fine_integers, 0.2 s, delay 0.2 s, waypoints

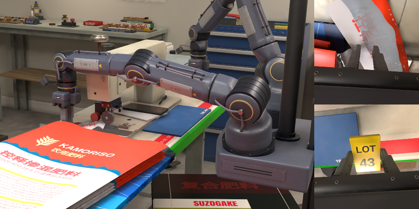R 401 -366 95, 0 0 -100, 0 -100 0, 54. L 703 158 38, 0 3 -100, 0 -100 -3, 24. Base. Camera -225 1556 586, 37 -89 -28, -92 -39 2
40135,-36627,9453,31400,-50,15,5402,70308,15791,3783,-31129,-45,38,2400,0,0,0

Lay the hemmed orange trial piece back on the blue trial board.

40116,-36610,9480,31351,-163,-25,4539,70701,15410,2658,-31121,-2416,-240,2700,-36,-64,0
